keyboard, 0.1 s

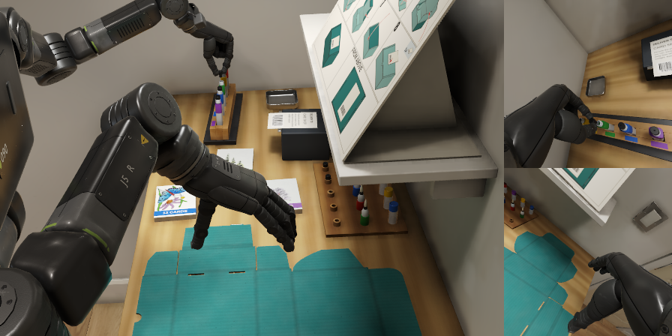R -40 545 682, 0 100 0, 100 0 9, 96, tips 15 -12 123, 21 106 124, 4 106 125, -13 107 122, -28 104 102. L -111 663 1497, 0 100 0, -85 0 -53, 0, tips 15 -35 125, 16 -57 126, 6 -44 64, -10 -42 57, -22 -41 52. Base. Camera 807, -3 54 84, 100 5 0

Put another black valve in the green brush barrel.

L> f2 w1 x1
